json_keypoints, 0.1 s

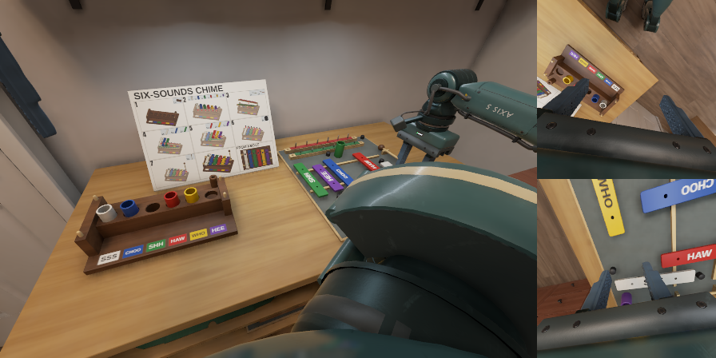R 110 -650 117, 0 0 -100, 87 -49 0, 49. L 352 -2 369, 0 0 -100, 0 100 0, 110. Base. Head -48 38. Camera 87 -64 443, 52 -59 -62, -75 -67 0
{"right": {"points": [110.6, -650.6, 237.0, 79.9, -633.5, 117.2, 140.0, -667.3, 116.8]}, "left": {"points": [352.4, -1.5, 489.2, 352.5, 63.3, 369.1, 352.5, -66.7, 369.3]}, "base": [0.0, 0.0, 0.000], "head": [-0.842, 0.670]}

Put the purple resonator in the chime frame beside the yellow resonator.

{"right": {"points": [73.2, -690.3, 227.0, 42.2, -673.8, 107.2, 102.4, -707.6, 106.8]}, "left": {"points": [352.6, -1.5, 489.3, 352.6, 63.5, 369.2, 352.7, -66.5, 369.3]}, "base": [-0.3, 0.0, 0.000], "head": [-0.840, 0.669]}
